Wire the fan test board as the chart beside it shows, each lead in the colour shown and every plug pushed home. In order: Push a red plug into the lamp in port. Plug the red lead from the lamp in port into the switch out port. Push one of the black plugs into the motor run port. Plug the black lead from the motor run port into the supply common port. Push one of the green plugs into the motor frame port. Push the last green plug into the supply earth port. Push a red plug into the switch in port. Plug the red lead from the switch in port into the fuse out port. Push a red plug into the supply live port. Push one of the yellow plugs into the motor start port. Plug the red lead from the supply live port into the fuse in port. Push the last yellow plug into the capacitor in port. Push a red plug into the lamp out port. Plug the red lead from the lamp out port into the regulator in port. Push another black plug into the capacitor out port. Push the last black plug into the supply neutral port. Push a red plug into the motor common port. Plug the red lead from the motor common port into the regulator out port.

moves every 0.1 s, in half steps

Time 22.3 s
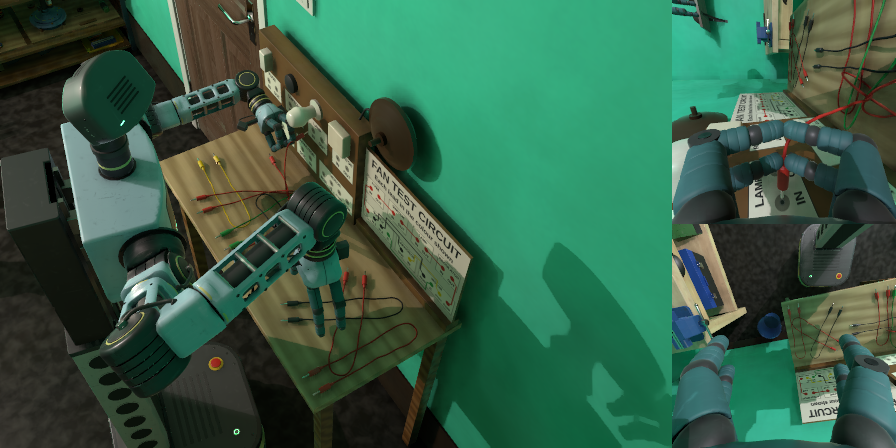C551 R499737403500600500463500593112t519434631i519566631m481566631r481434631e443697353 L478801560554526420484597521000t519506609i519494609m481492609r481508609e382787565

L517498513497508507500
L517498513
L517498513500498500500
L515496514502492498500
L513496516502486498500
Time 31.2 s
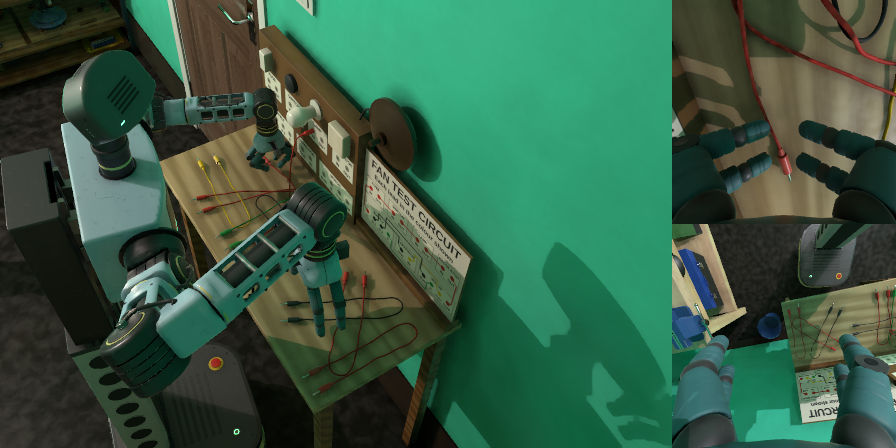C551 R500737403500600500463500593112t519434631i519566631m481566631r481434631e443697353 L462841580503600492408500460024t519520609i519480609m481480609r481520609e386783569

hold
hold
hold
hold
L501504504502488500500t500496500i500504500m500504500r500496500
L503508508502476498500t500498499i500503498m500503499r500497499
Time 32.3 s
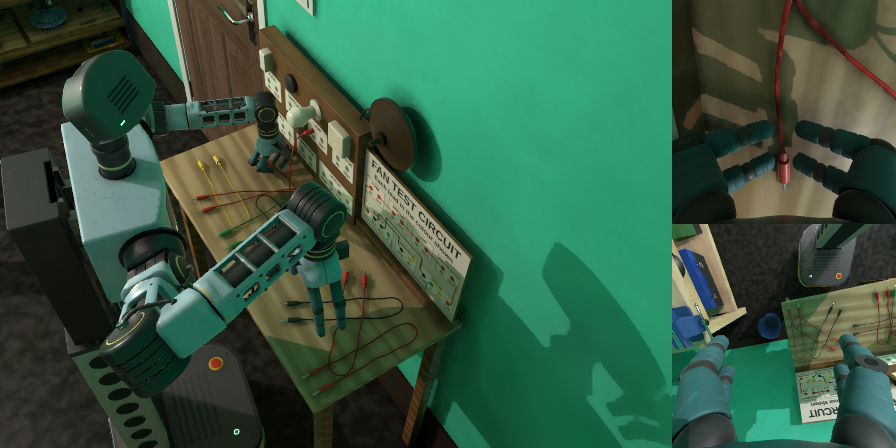C551 R499737403500600500463500593112t519434631i519566631m481566631r481434631e443697353 L464846583505600493421500439017t519517609i519484609m481484609r481516609e387786566

L498514500
L498508498
hold
hold
hold
Lt500495501i500506500m500504501r500496501
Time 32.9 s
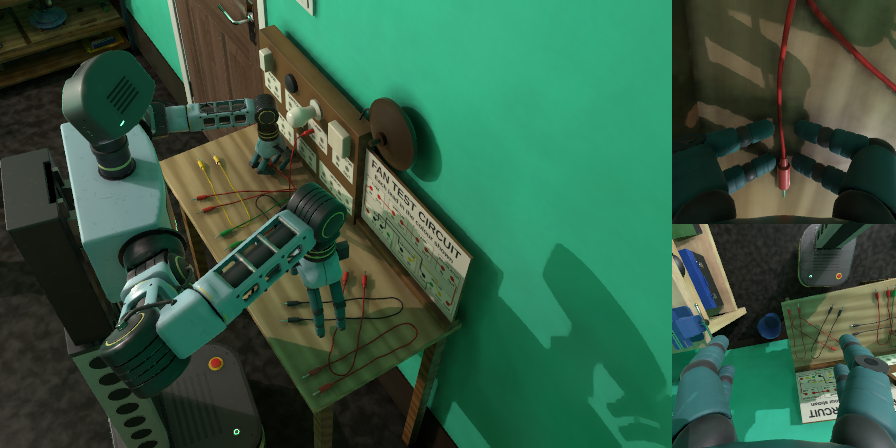C551 R499737402500600500463500593112t519434631i519566631m481566631r481434631e444697353 L464847583505600494422500438016t519516609i519484610m481484608r481515608e387786566

hold
Lt500495500m500504501r500496501
Lt500494500i500506500m500504501r500496501
L498504500t500494500i500506500m500504501r500496501
Lt500495500m500504501r500496501
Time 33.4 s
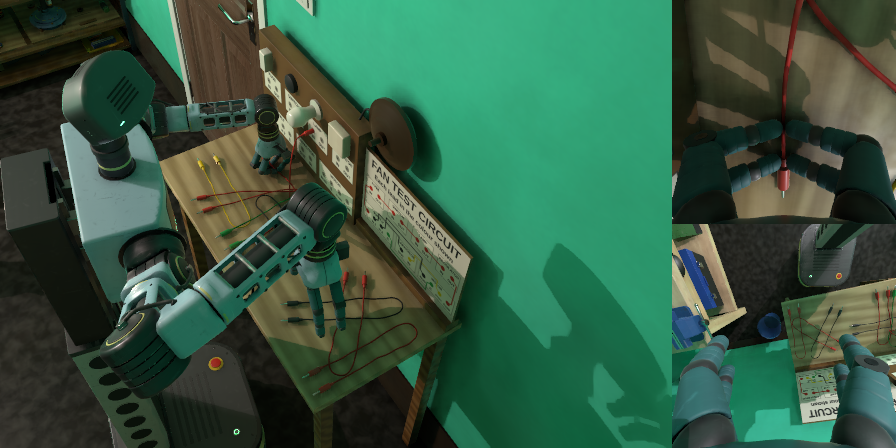C551 R499737402500600500463500593112t519434631i519566631m481566631r481434631e444697353 L464847583505600494422500438000t519508610i519492610m481490608r481510608e387786566

Lt500494500i500506500m500499501r500501501
Lt500494499i500506499
Lt500494498i500507498
Lt500497497i500504497m500502500r500498500
Lt500496495i500507494m500505498r500495498
hold
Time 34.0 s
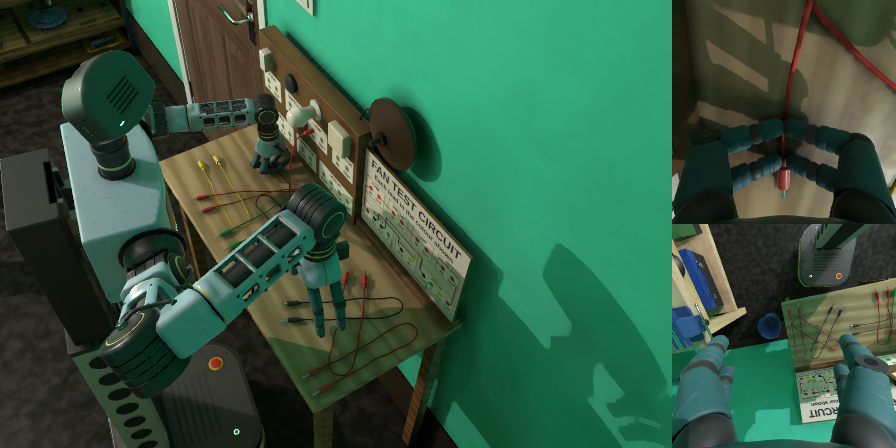C551 R500737402500600500463500593112t519434631i519566631m481566631r481434631e444697353 L464847583506600494422500438000t519506611i519493611m481491608r481509608e387786566

Lt500495496
hold
hold
hold
L498498498
L498490498
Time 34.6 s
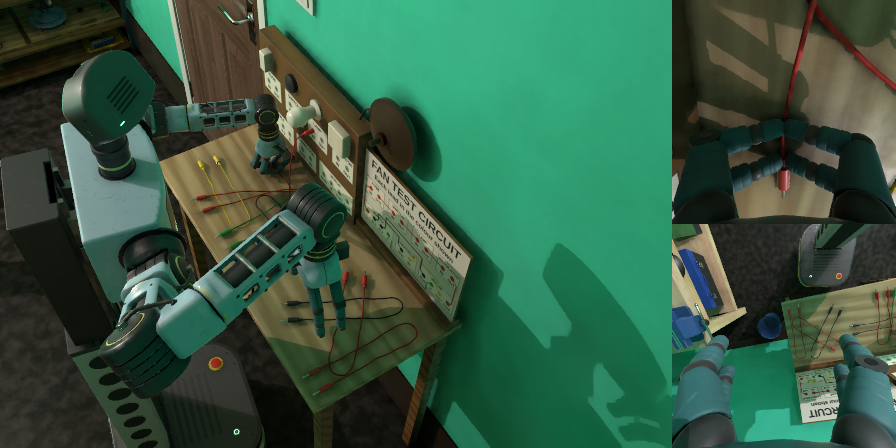C551 R500737403500600500463500593112t519434631i519566631m481566631r481434631e443697353 L464847583505600494422500438000t519506610i519493611m481491608r481509608e387786566

L498472498500504500500
L495452497500512500500
L492428491502528502500
L490408488503548504500
L487396482505570507500
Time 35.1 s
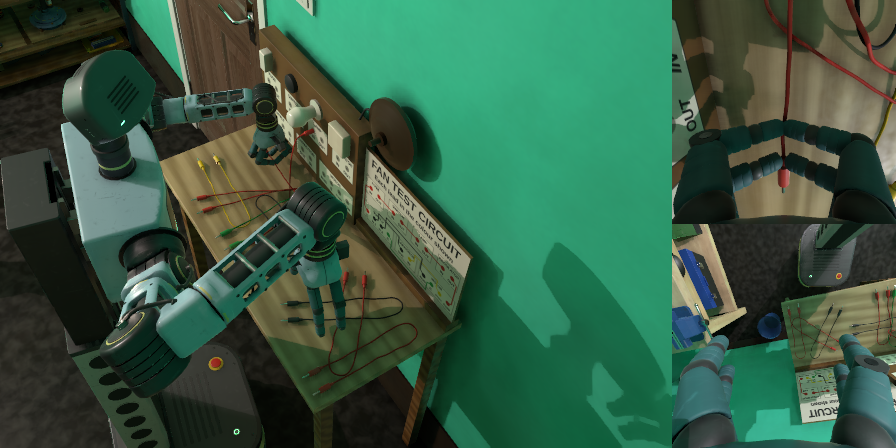C551 R499737403500600500463500593112t519434631i519566631m481566631r481434631e443697353 L463835582504600494412501452000t519506610i519493611m481491609r481508609e386783569

L484392479506588509500
L480402477508600511500
L478414478510606510500
L476430480512610508500
L476440482511610506500
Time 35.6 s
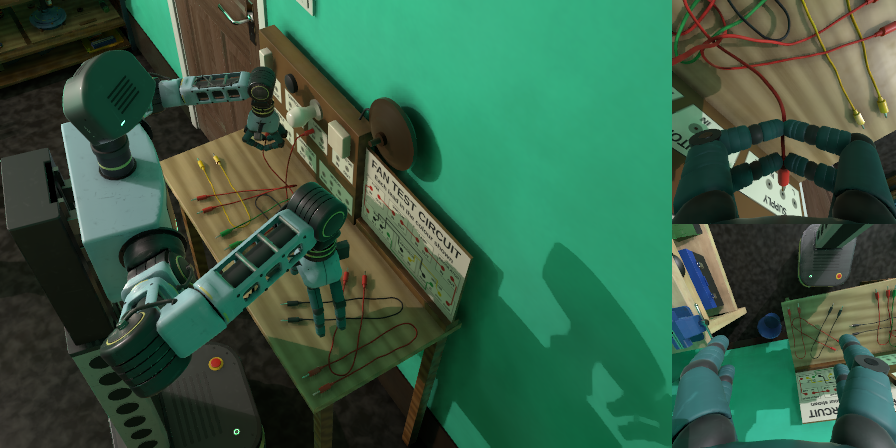C551 R500737403500600500463500593112t519434631i519566631m481566631r481434631e443697353 L459818578497600502402496519000t519506610i519493611m481491609r481508609e385774576

L477446484511610504500
L479448488511608502500
L486452492510598500500
L498456498508584501500
L512462508506562499500
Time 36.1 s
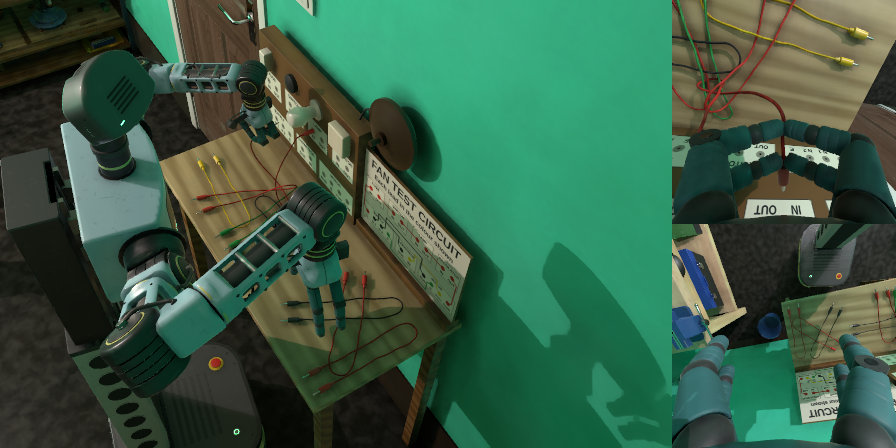C551 R499737403500600500463500593112t519434631i519566631m481566631r481434631e443697353 L456808576501599511436492577000t519506610i519493611m481491609r481508609e381765580

L523470514504542499500
L528482519
L528490517502510500500
L521496512
L514498508
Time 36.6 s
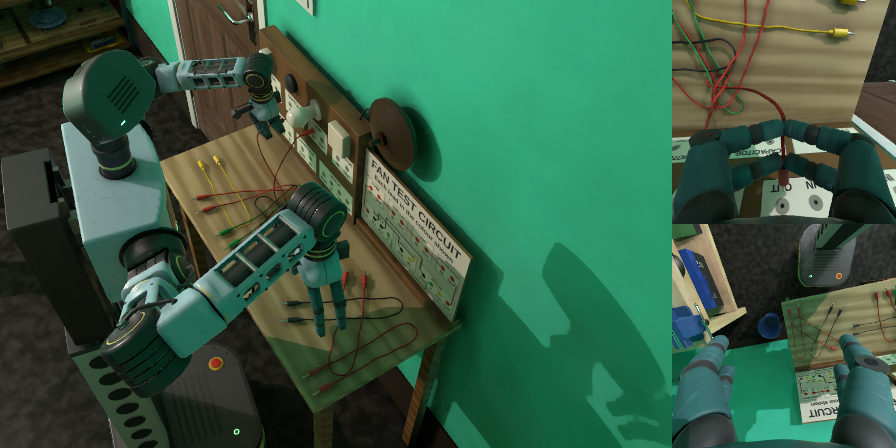C551 R500737403500600500463500593112t519434631i519566631m481566631r481434631e443697353 L462805580503599512447491585000t519506610i519493611m481491609r481508609e385765580

hold
hold
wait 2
L500498502
L505498503500498500500
L511496506500496500500
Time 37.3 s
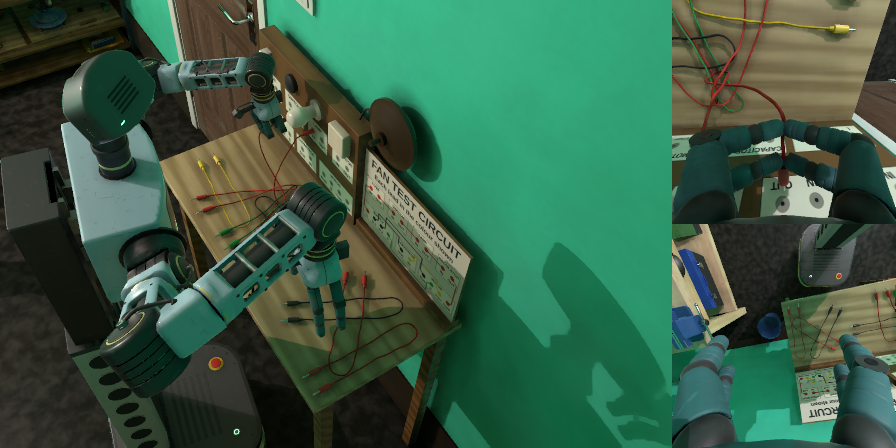C551 R499737403500600500463500593112t519434631i519566631m481566631r481434631e443697353 L463805580503599512447491584000t519506610i519493611m481491609r481508609e386766580

L518494507
L520494509500496498500
L520496510500496498500
L518496511
L518496511
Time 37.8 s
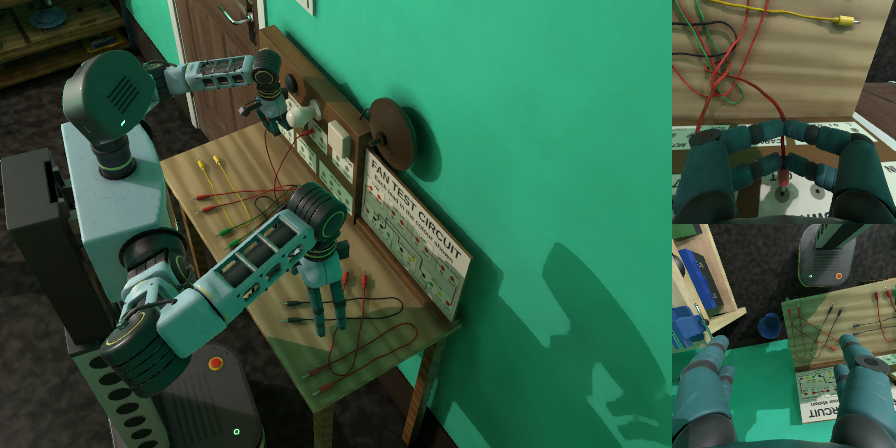C551 R500737403500600500463500593112t519434631i519566631m481566631r481434631e443697353 L467804582503599512445492583000t519506610i519493611m481491609r481508609e391767579

L518496511
L518494511
L519494513
L519494515
L519496513
